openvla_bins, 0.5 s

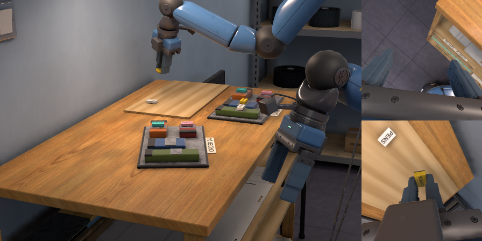R -58 -173 1804, -13 80 59, -61 -54 59, 17. L 182 118 1015, -35 92 16, -16 -23 96, 94. Base. Camera 512, -2 -95 -31

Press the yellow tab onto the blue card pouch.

130 145 76 100 171 181 24 128 128 128 128 128 128 255 128 128 128
